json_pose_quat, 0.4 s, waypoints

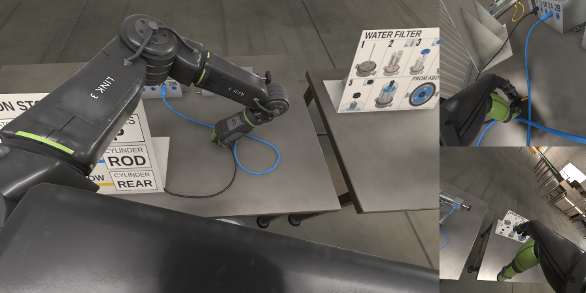R 364 -331 485, 0 0 -100, 100 0 0, 96, tips 15 -12 123, 21 106 124, 4 106 125, -13 107 122, -28 104 102. L 408 58 15, 8 4 -100, 42 -91 0, 23, tips 15 -28 125, 23 -66 125, 6 -66 125, -10 -40 66, -21 -39 59. Base. Head 12 62. Camera 86 11 569, 46 10 -88, 21 -98 0
{"right": {"position": [0.364, -0.331, 0.485], "rotation": [0.001, -0.707, -0.707, 0.000], "gripper": 0.096, "thumb": [0.015, -0.012, 0.123], "index": [0.021, 0.106, 0.124], "middle": [0.004, 0.106, 0.125], "ring": [-0.013, 0.107, 0.122], "little": [-0.028, 0.104, 0.102]}, "left": {"position": [0.408, 0.058, 0.015], "rotation": [0.010, -0.976, -0.214, -0.042], "gripper": 0.023, "thumb": [0.015, -0.028, 0.125], "index": [0.023, -0.066, 0.125], "middle": [0.006, -0.066, 0.125], "ring": [-0.010, -0.040, 0.066], "little": [-0.021, -0.039, 0.059]}, "base": [0.000, 0.000, 0.000], "head": [0.209, 1.082]}

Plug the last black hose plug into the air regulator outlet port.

{"left": {"position": [0.409, 0.058, 0.015], "rotation": [0.009, -0.976, -0.214, -0.043], "gripper": 0.011, "thumb": [0.015, -0.034, 0.125], "index": [0.023, -0.061, 0.125], "middle": [0.006, -0.061, 0.125]}}
